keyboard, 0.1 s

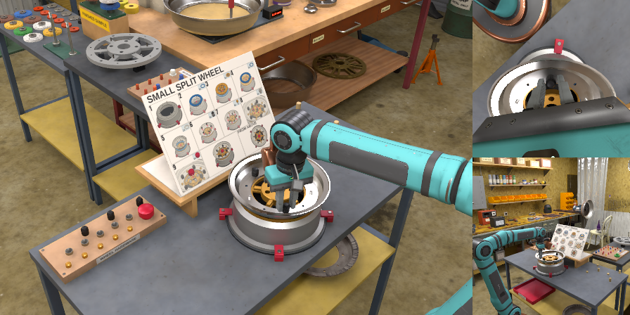R 140 878 968, 0 100 0, -94 0 -34, 25. Base. Camera 986, 1 60 80, 100 -2 0

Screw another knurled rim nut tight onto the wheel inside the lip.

> q12
